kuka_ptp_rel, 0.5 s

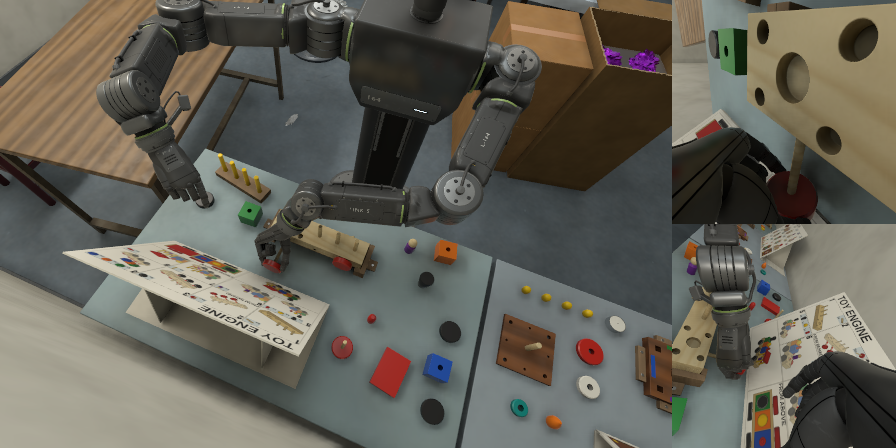R joints 94 74 -83 95 113 -70 -36, 507 -338 207, 0 0 -100, 57 82 0, 38, tips 13 4 105, 12 74 105, 5 36 63, -9 34 55, -18 33 50. L joints 74 -4 -93 75 44 -55 -25, 549 -175 34, 70 19 -69, 8 94 34, 26, tips 13 -14 104, 12 -68 105, 5 -38 53, -9 -35 47, -18 -35 43. Torso joints 659. Base. Camera 788 8 801, -45 -9 -89, -30 95 6

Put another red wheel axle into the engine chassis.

R: GRIP(38.3)
L: PTP_REL {A1 -0.13, A2 0.67, A3 -0.14, A4 2.62, A5 -1.11, A6 -1.32, A7 1.76}
L: GRIP(11.1)
